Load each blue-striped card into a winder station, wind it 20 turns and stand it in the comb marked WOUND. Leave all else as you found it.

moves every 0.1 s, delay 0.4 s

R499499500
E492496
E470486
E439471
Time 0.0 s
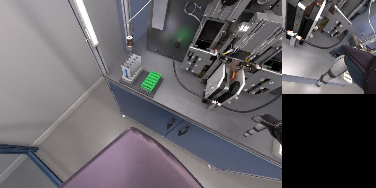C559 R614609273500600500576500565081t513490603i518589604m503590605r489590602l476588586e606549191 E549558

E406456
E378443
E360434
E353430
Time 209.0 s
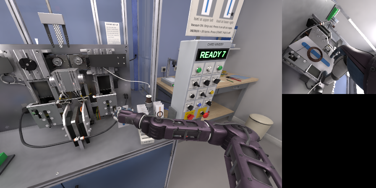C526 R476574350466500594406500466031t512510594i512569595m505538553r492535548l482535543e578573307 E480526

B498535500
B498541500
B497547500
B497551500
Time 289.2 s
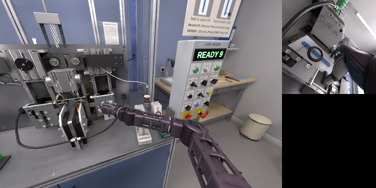C526 R453578370465500594406500465032t513509592i513569592m505538553r491536547l482535543e553578318 E480526

R537500462
R530500470
R521500478
R511499488
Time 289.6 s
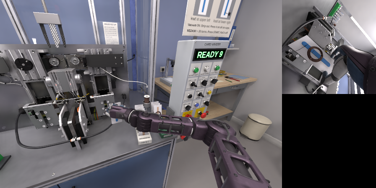C526 R469574354465500594406500465032t513509592i513569592m505538553r491536547l482535543e571575311 E480526

hold
hold
R499500500
hold
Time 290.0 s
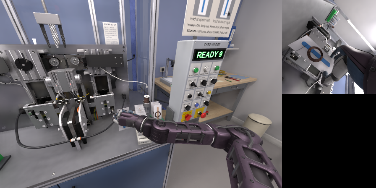C526 R478574345465500594406500465032t513509592i513569592m505538553r491536547l482535543e581575305 E480526

B500502500
B500506500
B499513500
B499521500
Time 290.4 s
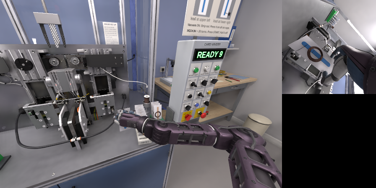C526 R479575345465500594406500465032t513509592i513569592m505538553r491536547l482535543e581575305 E480526

B498528500
B498534501
B498540501
B498546500
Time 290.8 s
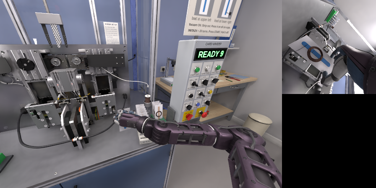C526 R478575345465500594406499465032t513509592i513569592m505538553r491536547l482535543e580575305 E480526

B497552500
B497556501
B497560501
B496563500
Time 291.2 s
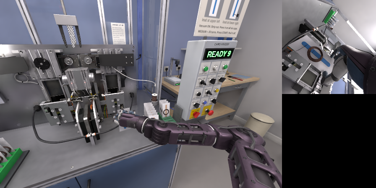C526 R478575345465500594406499465032t513509592i513569592m505538553r491536547l482535543e580575305 E480526

B496567500
B496569501
B496570501
B496573500
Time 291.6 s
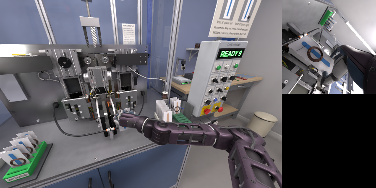C526 R478575345465500594406500465032t513509592i513569592m505538553r491536547l482535543e581575305 E480526

B497572500
B497571501
B496569501
B496566501
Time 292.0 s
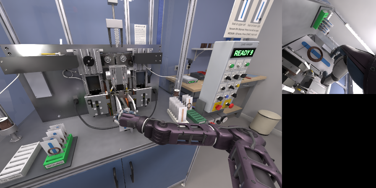C526 R478575345465500594406500465032t513509592i513569592m505538553r491536547l482535543e581575305 E480526

B496563500
B497561500
B497557501
B497552501
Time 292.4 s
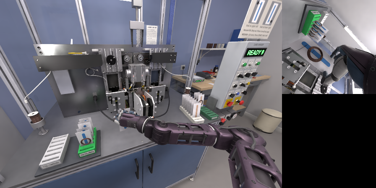C526 R479574345465500594406500465032t513509592i513569592m505538553r491536547l482535543e582575305 E480526

B497547500
B498541500
B498535500
B498529500
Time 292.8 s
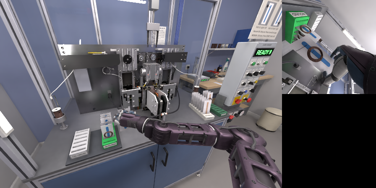C526 R479575345465500594406500465032t513509592i513569592m505538553r491536547l482535543e582575305 E480526

B499523500
B500515501
B500507501
hold
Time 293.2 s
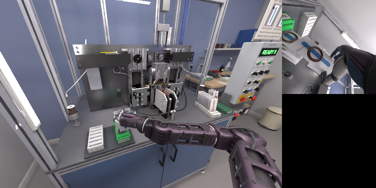C526 R479575345465500594406500465032t513509592i513569592m505538553r491536547l482535543e582575305 E480526

hold
hold
hold
hold
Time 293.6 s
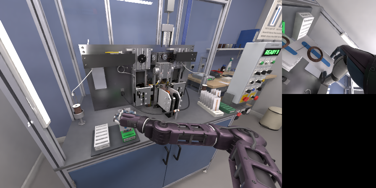C526 R479575345465500594406500465032t513509592i513569592m505538553r491536547l482535543e582575305 E480526

hold
hold
R500508502501500500500
R501516506502500500500
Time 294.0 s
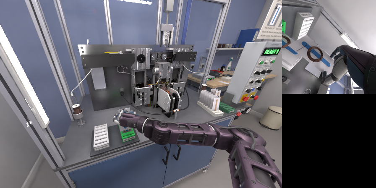C526 R479574345465500594406500465032t513509592i513569592m505538553r491536547l482535543e581575305 E480526

R502521509503500501500
R503522509503500501500
R503522508
R502518507502501500500
R501511504
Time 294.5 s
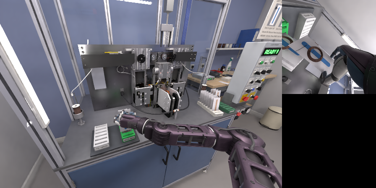C526 R479578347465498594406500465032t513509592i513569592m505538553r491536547l482535543e582579304 E480526

hold
R499500499
hold
hold
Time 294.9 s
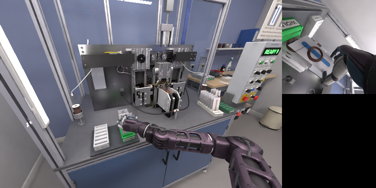C526 R480586350466495594406500466032t513509592i513569592m505538553r491536547l482535543e582585302 E480526

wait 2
R499502499
R499504499
R499507499
R499510499
R499511499
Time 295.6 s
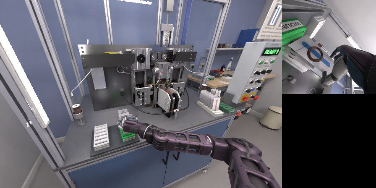C526 R480587350466495594406500466032t513509592i513569592m505538553r491536547l482535543e582586302 E480526

R499512499
R499514499
R499517499
R499515500
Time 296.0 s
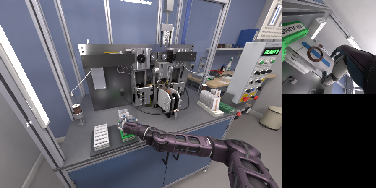C526 R480590350466495594406500466032t513509592i513569592m505538553r491536547l482535543e581588301 E480526

R499511500
R499505499
hold
R499500499
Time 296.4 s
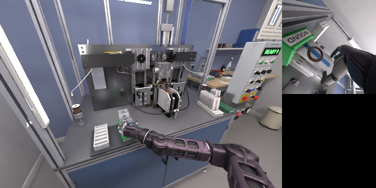C526 R480596350466495594406500466032t513509592i513569592m505538553r491536547l482535543e581593299 E480526

hold
hold
hold
hold
Rt500503501i500498501m500500502r500500501l500499501
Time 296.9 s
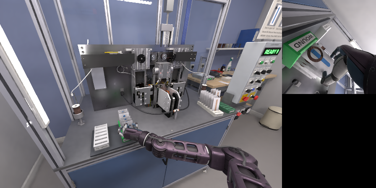C526 R480598350466495594406500466032t513509592i513569592m505538553r491536547l482535543e581594299 E480526

Rt500499503i500502504m500500505r500499504l500499502
Rt500496504i500506505m500498507r500499505l500499504
Rt500495503i500507504m500499507l501498505
Rt499494502
R500500499t499495502m500501503r500500502
R502499494l500500502
R504499488
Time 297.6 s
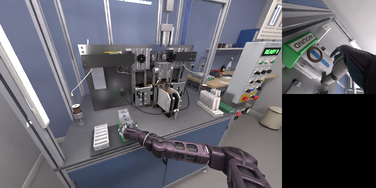C526 R480598350466495594406500466036t513506596i513574597m505536560r491535552l482534547e581594299 E480526

R504499484t499500500r500500501
R504500484t500502499
R502500490r500499501
hold
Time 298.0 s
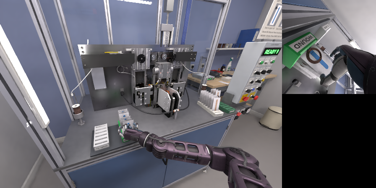C526 R481598348466495594406500466042t513501598i513575598m505537563r491535554l482533550e582594298 E480526

hold
hold
hold
hold
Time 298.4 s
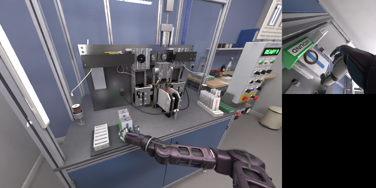C526 R482598344466495594406500466040t513503597i513576598m505537563r491534555l482533550e584594296 E480526

R499500500
hold
hold
R499500499
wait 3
Rt500497503i501504504m499500509r500499504
Rt501492506i503509506m498511528r500501521l501498511
Rt501488506i504510506m498536540r498523542l499508532
Rt501490503i504508503m499548531r498545542l495535539
Rt500495500m500536513r498553523l493552524
